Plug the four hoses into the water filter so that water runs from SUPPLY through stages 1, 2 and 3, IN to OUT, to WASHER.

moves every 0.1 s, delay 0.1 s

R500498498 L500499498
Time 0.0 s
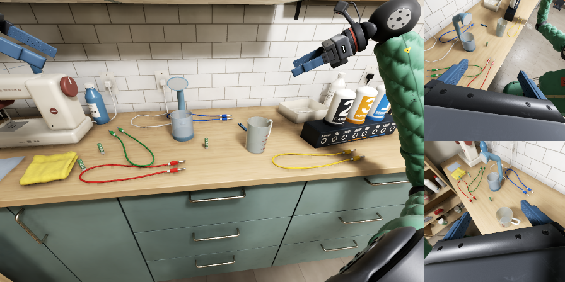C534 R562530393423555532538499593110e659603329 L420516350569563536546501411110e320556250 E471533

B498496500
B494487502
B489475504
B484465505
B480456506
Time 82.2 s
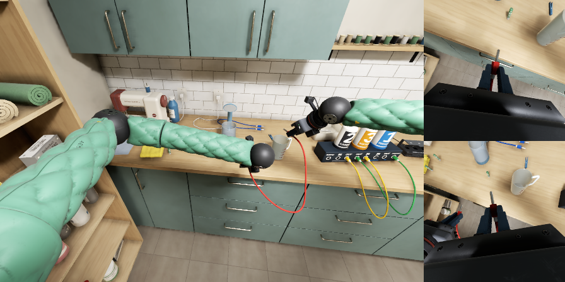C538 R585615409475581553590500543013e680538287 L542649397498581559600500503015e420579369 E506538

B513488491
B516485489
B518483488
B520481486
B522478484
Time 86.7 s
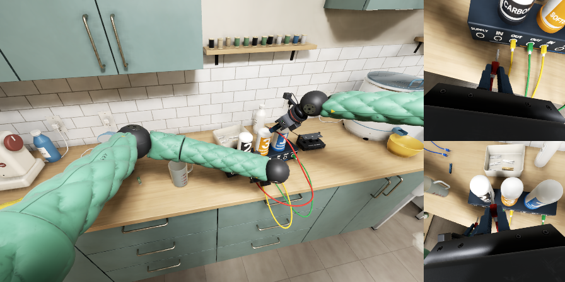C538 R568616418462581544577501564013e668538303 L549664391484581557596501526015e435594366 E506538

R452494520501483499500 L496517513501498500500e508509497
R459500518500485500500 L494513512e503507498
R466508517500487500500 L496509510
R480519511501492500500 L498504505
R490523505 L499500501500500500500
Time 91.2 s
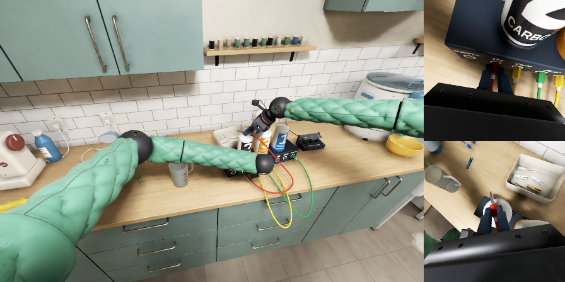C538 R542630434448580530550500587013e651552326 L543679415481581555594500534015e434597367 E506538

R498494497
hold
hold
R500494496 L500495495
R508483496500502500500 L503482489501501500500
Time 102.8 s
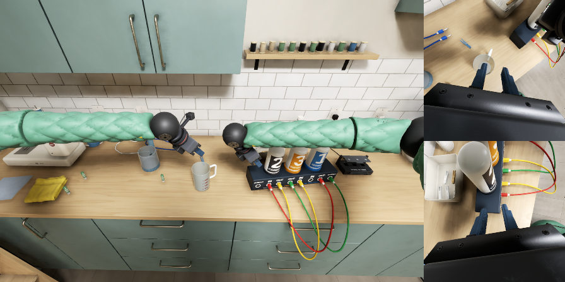C538 R550639392553582521537500407032e638566332 L488622389542582539567501426032e346561334 E506538

B531473572
B530474569
B529475566
B526477559
B524479555
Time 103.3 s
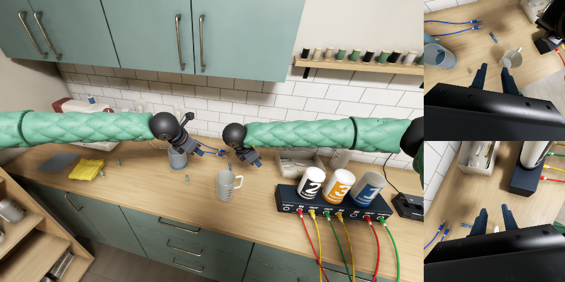C538 R550639391553582521537500407032e637566336 L488622389542582539567501426032e345561331 E506538

B519483545
B515486536
B510490524
B506495513
hold
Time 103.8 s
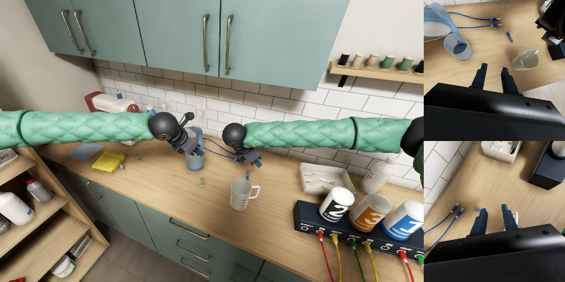C538 R550639391553582521537500407032e637566334 L488622388542582539567501426032e345561331 E506538

hold
hold
hold
hold
R500507510500507501500e485494510
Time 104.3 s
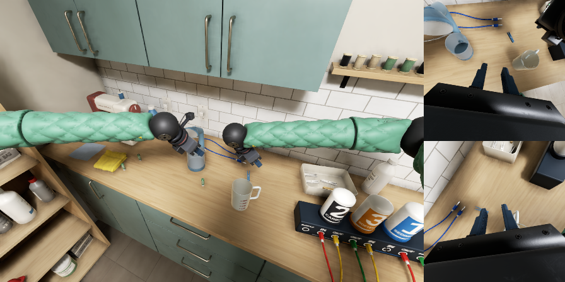C538 R551639391553582521537500407032e637566336 L489622389542582539567501426032e345561332 E506538

R497515522500515501500e473497517
R494519531500518501500e467508519
R494524534499518501500
R496526539500518501500
R497527541501519501500
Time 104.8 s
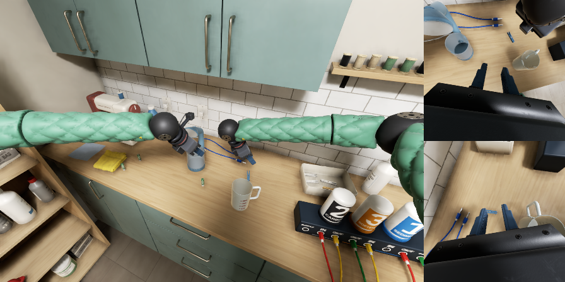C538 R549649405556583506511499401032e627567342 L488622389542582539567501426032e345561331 E506538

R497528541501518501500
R497526541501518501500
R494524540501518502500
R490520536501518502500
R485514532501518501500
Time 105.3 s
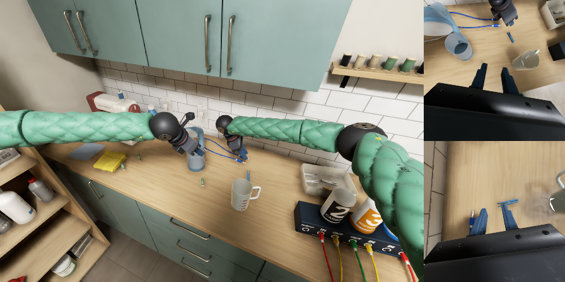C538 R546663426553584488478499402032e608580348 L489622388542582539567501426032e345561331 E506538

R480510529501518501500
R480510527501516501500
R483514525501514501500
R491518520501509500500
R499517514501504500500
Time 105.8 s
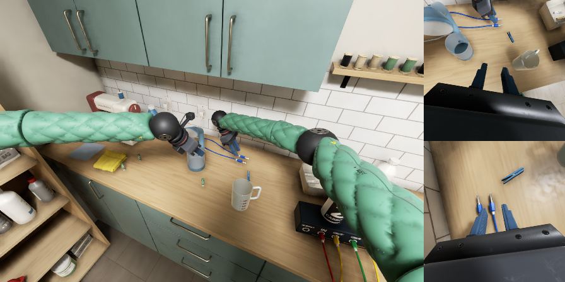C538 R537671442546585473451499413032e582587353 L489622388542582539567501426032e346561331 E506538

R503510507501501500500 L502498498
hold
hold
hold
R503504496
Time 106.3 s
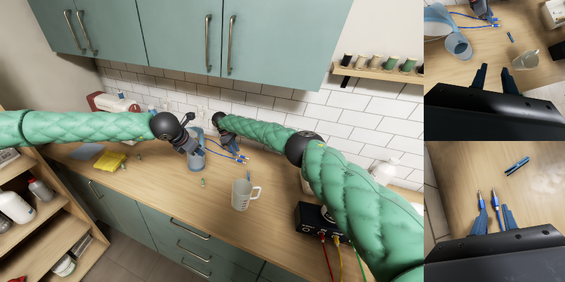C538 R537675445546585473449500414032e574590353 L489622388542582539567501426032e346560331 E506538

R507509494
R511516491
R513519490501501500500
R511520491
R508517494
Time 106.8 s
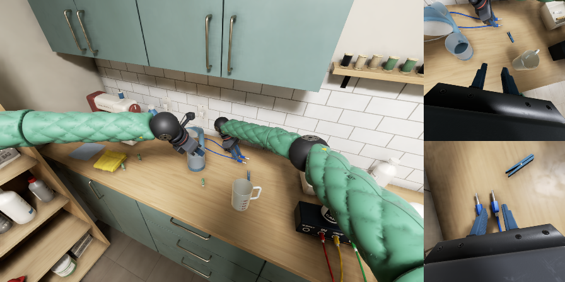C538 R541681442546585473449500414032e578593352 L489622388542582539567501426032e346561331 E506538

R503513496
R501508497
R501503498
R501501498500500501468
hold
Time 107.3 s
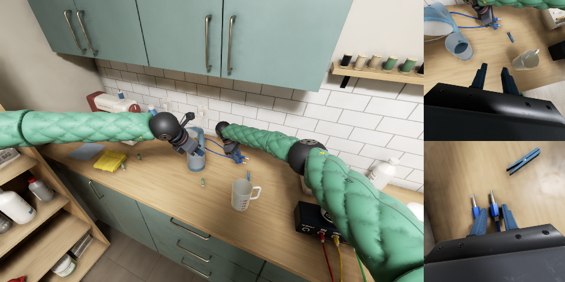C538 R543687442546585473448500414032e577596351 L489622388542582539567501426032e346561331 E506538

hold
R502501498
hold
hold
R506498496
R510495495
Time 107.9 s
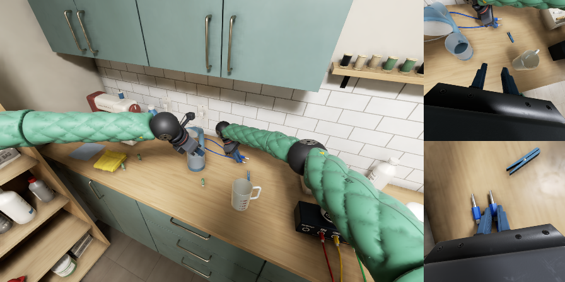C538 R542687442545585473448500414013e577597351 L489622389542582539567501426032e346561332 E506538

R518490492500499500500
R523484489
R531480486501499501500
R535479483501499501500 L502498498
R538481481500498501500 L505501501500501500500
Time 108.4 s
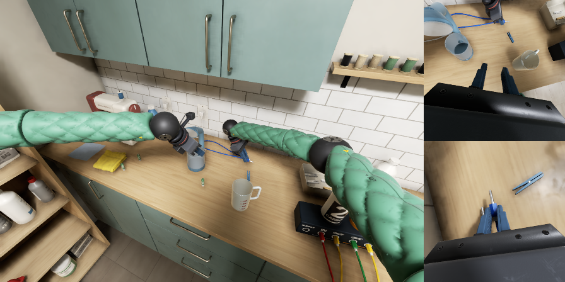C538 R554681437545586475450501413013e593593349 L489622388542582539567501426032e346560331 E506538

R538483481500498502500 L510504506500502500500
R538484481500498502500 L519508513500503500500
R538485480501498502500 L528511520500505501500
R535484477501497502500 L536515526499506501500e538508532
R529482474500496502500 L541517528499507501500e544508534
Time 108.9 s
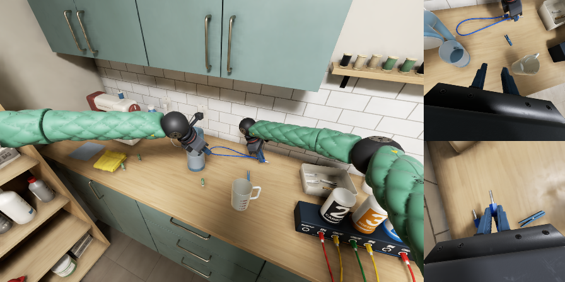C538 R573673427544587478454501411013e619587342 L498626395544582536562501422032e352563337 E506538

R522480470500494502500 L543518529500507501500e546510533
R515478466500493501500 L542518529500507501500e547510531
R510477462500492501500 L541518529500507500500e549512529
R507477460500491502500 L542518530500507500500e552513528
R506477460500490502500e526487483 L542518530500507500500e553514526
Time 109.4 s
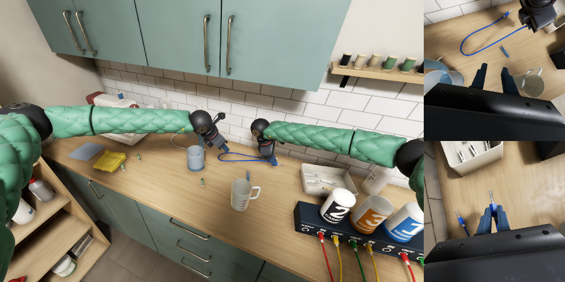C538 R581663411544589484465501406013e639580331 L519636411547583529552500414032e372566352 E506538

R506478462500490502500 L542518529500507501500
R505479465500491501500 L542519528500505501500
R504482469500493501500 L544521526500504500500
R502486478500495501500 L544522523
R501491486500497501500 L543523520
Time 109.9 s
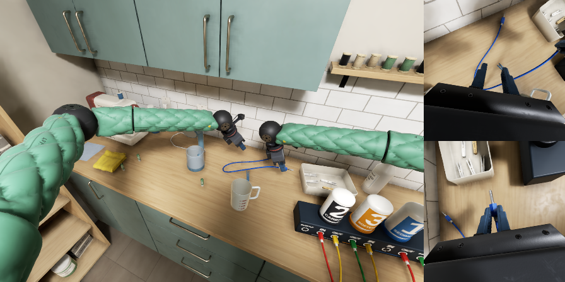C538 R584653393543590492480501402013e654573320 L541647426549584523543500410032e397572363 E506538

R500495493 L543523519e559519511
L542523519
L543522520
L541522518
L538524516
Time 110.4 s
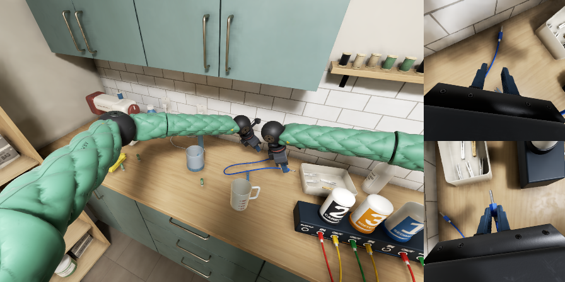C538 R584652391543590493482500402013e656572317 L564660437549584523543499410032e423581368 E506538

L530524513
L519523508
L510519504
L504514502
L501508500
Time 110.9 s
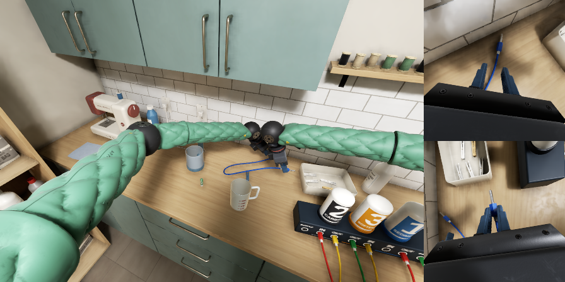C538 R583652391543590493482501402013e655572317 L576672443549584523543500410032e442590367 E506538

L499503499
hold
hold
L499497499
hold
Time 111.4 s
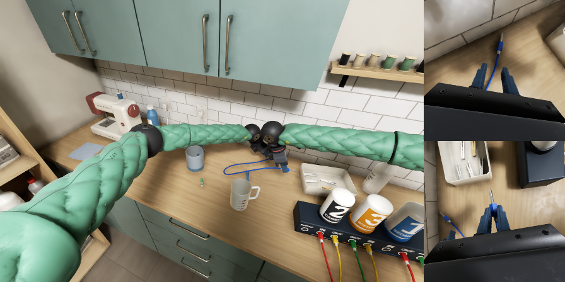C538 R583652391543590493482501402013e656572317 L576674443549584523543500410032e444591366 E506538

hold
R497498499
R496498500
hold
hold
hold
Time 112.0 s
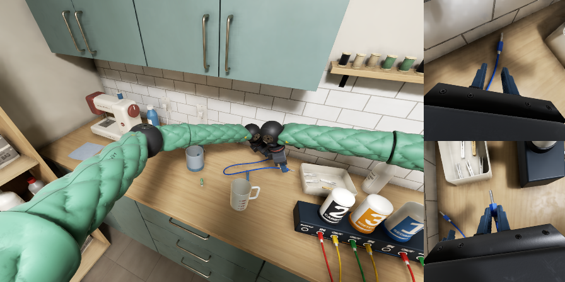C538 R583652391543590493482500402013e655572318 L576674443549584523543500410032e444591366 E506538

L507500500
L517502503
R499499499 L527506506500501501500
L532509508
L529513507
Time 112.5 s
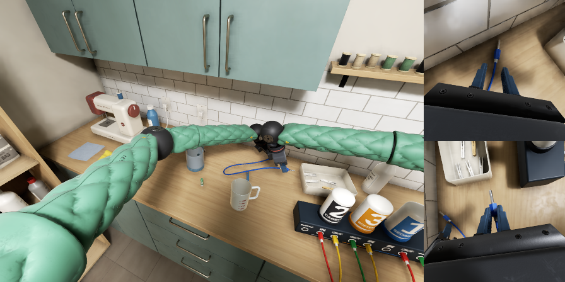C538 R583652391543590493482501402013e656572318 L585677445549584523542500409032e453593365 E506538

L522515507
L511515505
L505515501
L501512500
L500506499
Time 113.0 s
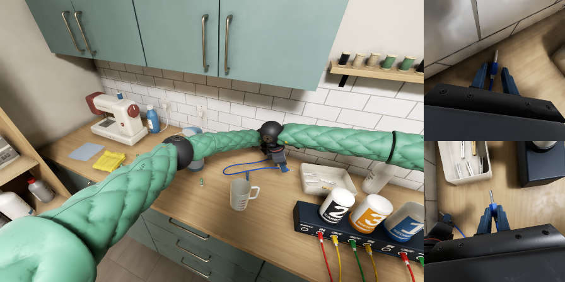C538 R582652391543590493482501402013e654572318 L593686448549584522542500409032e469599360 E506538

L499502498
L499499498
hold
hold
L499499498500501500468
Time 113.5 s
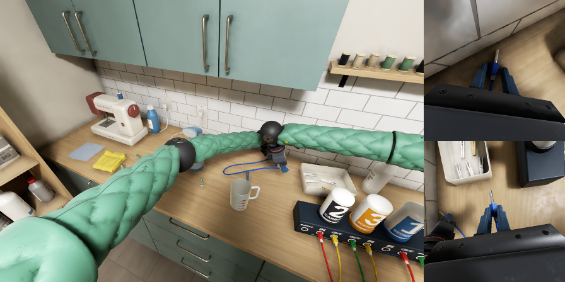C538 R583652392543590493482501402013e655572318 L593687449549584523542500409032e472601359 E506538

hold
hold
hold
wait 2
R495495498500499500500 L496493498
R489492497500498500500 L492487498500501500500
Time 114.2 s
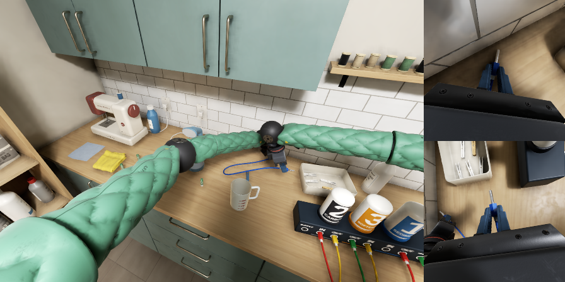C538 R583652392543590493482501402013e655572318 L593687449549584522541500409015e472601359 E506538

R479486495500497499500 L485474499501502500500
R471481493500496499500 L478463498500503499500
R463476491500494499500e483493517 L471453498500505499500
R461475491499493500500e480491519 L470450497500506500500
R460474490499493500500 L470447498500506500500
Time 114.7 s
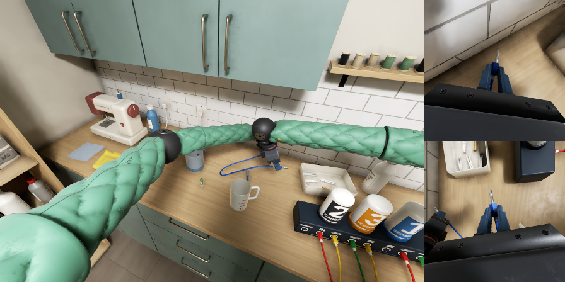C538 R571645389544590496488501401013e650570323 L585675448550584520538500407015e456594364 E506538

R461474490500494500500 L471447497500505500500
R464473489500493499500e476477521 L471451496500505500500
R469472488500492498500 L470454493500504500500
R475469484500490497500e480453516 L467459487499501500500e468483502
R483470479500488496500e484447510 L465467480499498500500e466482501
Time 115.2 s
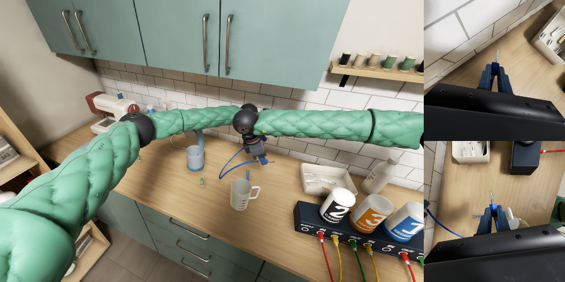C538 R553631384545589501502501400013e641560332 L570649447552584516529501404015e436581368 E506538

R491466478501486495500e489447504 L463476471500494500500e460485498
R497468477500484495500e498463498 L461482464500492500500
R501469482500483496500e504475494 L462488460499490500500
R504470487500483497500e507483492 L461488460499489500500
R506473493500482498500e512486489 L462490459499489500500
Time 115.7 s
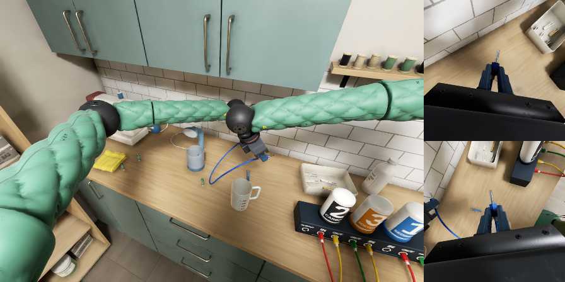C538 R550616374550585515528500404013e639536332 L552638432550584522540500408015e411570367 E506538

R508474497500481499500e514486486 L462489460500489501500
R508475499500481500500e518486483 L463487460500488501500
R508475499501481500500 L465484461499486500500
R508475498501481500500 L466480462499483500500
R508475497500481499500 L469477464500482500500
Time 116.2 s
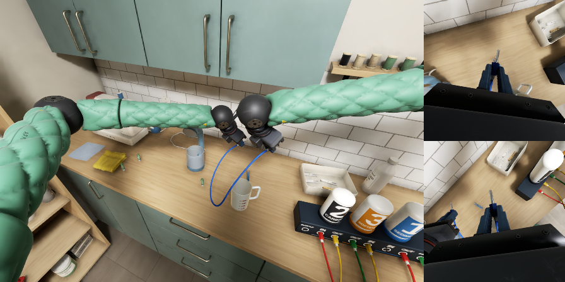C538 R554603373544584531558500419013e648527323 L533632412544584532559500419015e388565360 E506538

R508475498500481499500 L469475464500481501500
R508475498500481500500 L470475464500481501500
R507477498500483500500e519494478 L474477468500482500500e486493492
R506480498500485500500e515495481 L477481472500484500500e490493494
R504486499500489500500 L483486479499489500500
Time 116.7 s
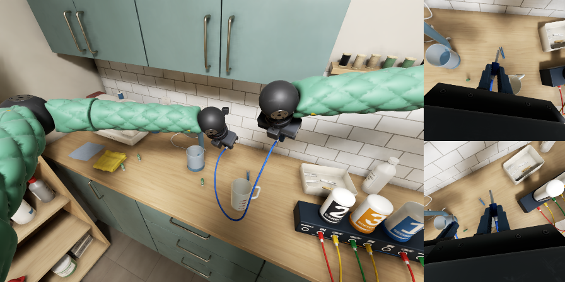C538 R558592373533584543580500440013e659522312 L519621397533584544580500440015e376561355 E506538

R502491499500493500500 L488491487499493501500
L494495494500496501500
R499497499
hold
hold
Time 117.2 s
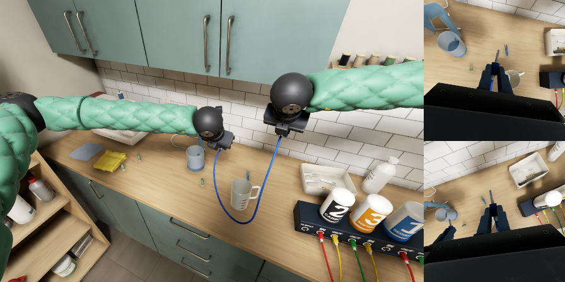C538 R560587373526584547588500452013e663521307 L512616389525584548588501453015e373559354 E506538

hold
hold
hold
R500499498
R500499498
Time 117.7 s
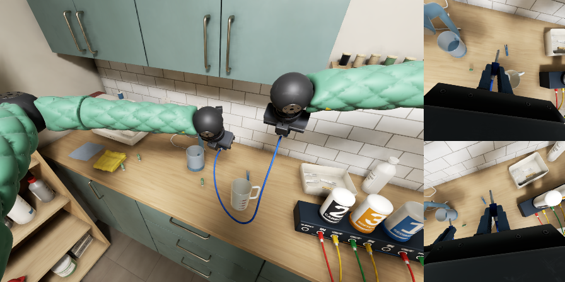C538 R560587373526584547588500452013e663521307 L512616389525584548588501453015e373559354 E506538

hold
hold
hold
hold
B497501496
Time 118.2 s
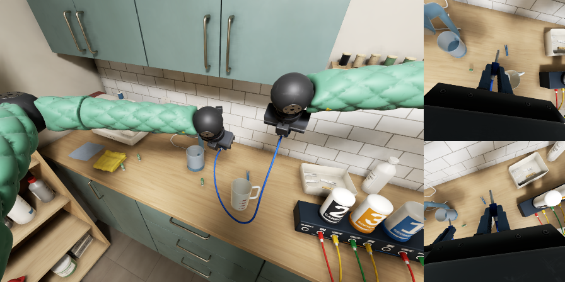C538 R560587373526584547588500452013e663521306 L512616389525584548588501453015e373559354 E506538

B490503485
B479506469
B469509454
B461512442
B455515433
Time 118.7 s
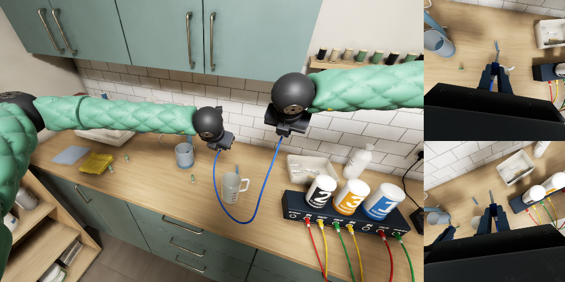C538 R560587370527584547588499452013e662520308 L512616387525584548588500452015e371558350 E506538

B450516426
B451516426
B453515429
B457514435
B463511445
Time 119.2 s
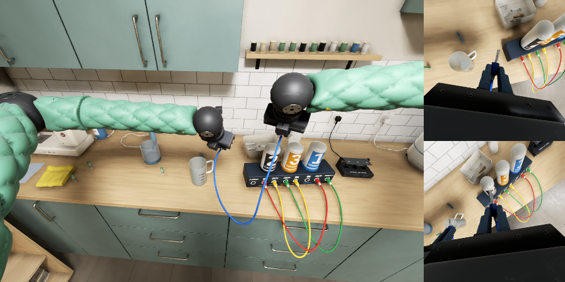C538 R559587373526584548588500452013e662521308 L512615390525584548588501453015e372559355 E506538

B471509456
B482505473
B492502488
hold
hold
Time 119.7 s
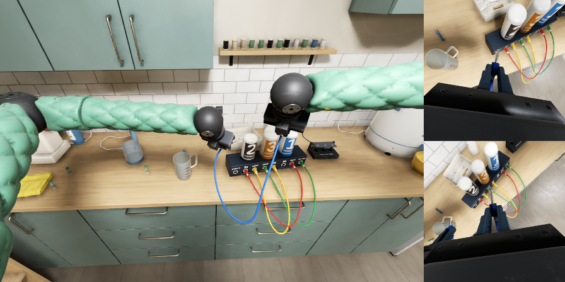C538 R560587374526584548588500452013e663522309 L513616391525584548588501453015e373559356 E506538

hold
L498496495500500499500
hold
hold
hold
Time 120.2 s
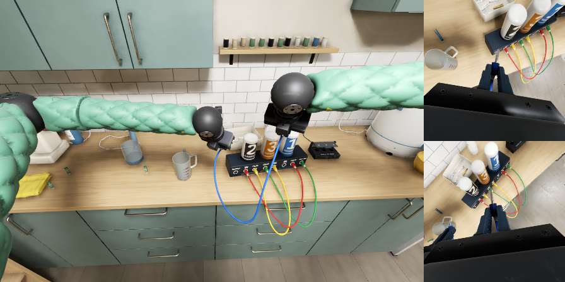C538 R560587372526584548588500452013e663521306 L512616389526584548588500453015e373559353 E506538

hold
R499500501
R499499500
hold
hold
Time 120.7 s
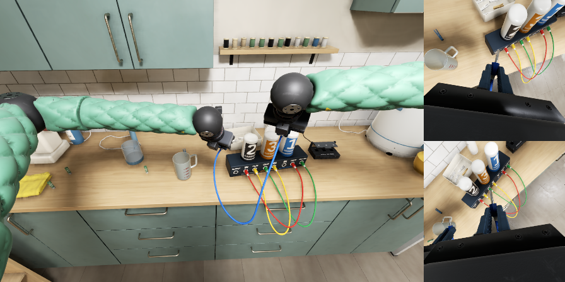C538 R560587373526584547588500452013e663521307 L512616389526584548588500453015e373559354 E506538

hold
hold
hold
R498505511500492500500 L507514499500494500500
R496512523500485500500 L515529499500488500500
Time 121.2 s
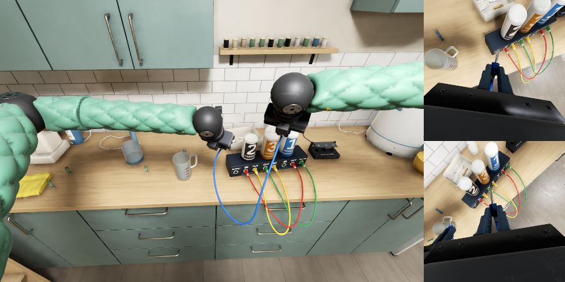C538 R560587373526584548588500453013e663521307 L512616389525584548588500453015e373559354 E506538

R496516529500481500500 L522542499500484500500e540529518
R495515529500480501500 L524547499500482500500
R495514527500480501500e501514502 L523549498500482500500
R495513525500481500500e502512502 L520548497501482500500
R493514525501481500500e500512504 L519548495501482500500
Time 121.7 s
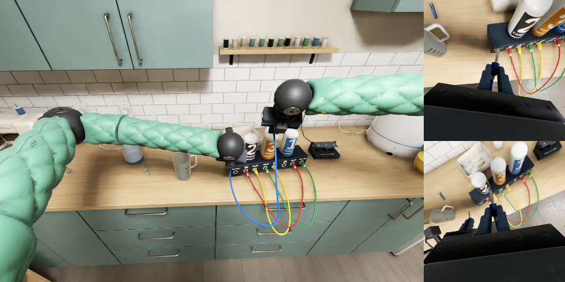C538 R557596387509585553599500485013e665527306 L523639389510584553598500481015e390573361 E506538

R492515527501481500500 L519548493500482500500
R491518531500481500500 L522548492500482500500
R492521534500481500500 L523546493500483500500e546538501
R492522536500481501500 L518540501500487500500e536529499
R492522535500481501500 L510534509500492500500e524523497
